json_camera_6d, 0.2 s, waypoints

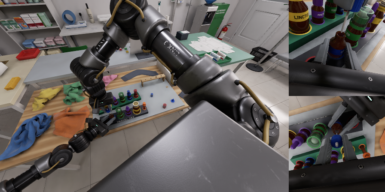R -217 82 570, 0 63 78, -95 25 -20, 24. L -219 141 638, 50 -44 75, 85 41 -33, 32. Base. Head -36 51. Camera 636, 0 -63 -78
{"right": {"position": [-0.217, 0.082, 0.570], "rotation": [0.323, 0.737, -0.594, -0.946, 0.250, -0.204], "gripper": 0.024}, "left": {"position": [-0.219, 0.141, 0.638], "rotation": [0.160, -0.802, -0.575, 0.851, 0.407, -0.331], "gripper": 0.032}, "base": [0.000, 0.000, 0.000], "head": [-0.627, 0.890]}

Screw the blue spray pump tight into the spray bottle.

{"right": {"position": [-0.217, 0.086, 0.574], "rotation": [0.323, 0.737, -0.594, -0.946, 0.250, -0.204], "gripper": 0.013}, "left": {"position": [-0.218, 0.140, 0.638], "rotation": [0.161, -0.807, -0.569, 0.857, 0.400, -0.326], "gripper": 0.021}, "base": [0.000, 0.000, 0.001], "head": [-0.613, 0.891]}
